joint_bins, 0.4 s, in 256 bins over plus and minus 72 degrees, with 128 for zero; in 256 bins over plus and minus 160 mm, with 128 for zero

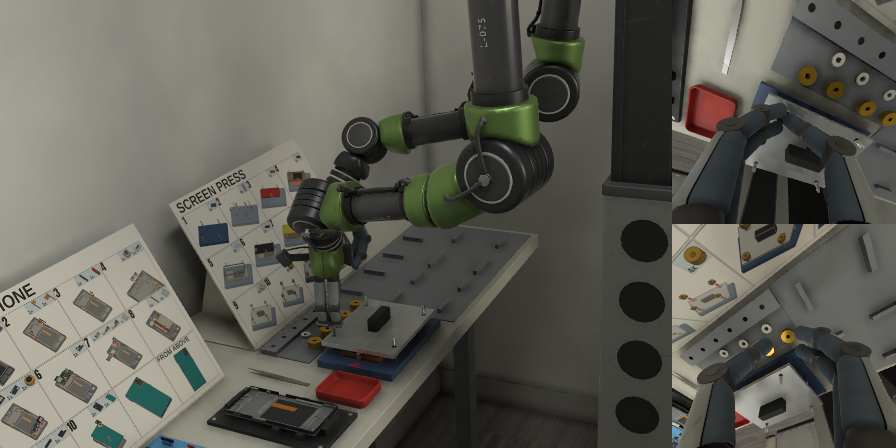R joints -15 -1 81 34 -56 121, 467 -62 894, -1 0 -100, -48 -88 0, 24, tips 0 -21 146, 12 20 146, -12 19 147. L joints -7 -12 90 39 -63 104, 392 118 878, 0 0 -100, 35 -94 0, 0, tips 0 8 145, 12 -5 147, -12 -8 146. Torso joints 843. Base. Camera -354 1346 1599, 47 -80 -36, -87 -48 -8

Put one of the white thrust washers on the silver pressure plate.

128 128 128 128 128 128 48 128 128 128 128 128 128 128 128 128 128 128 127 128 129 127 0 128 128 128 128 128 128 128 128 128 128 128 128 128
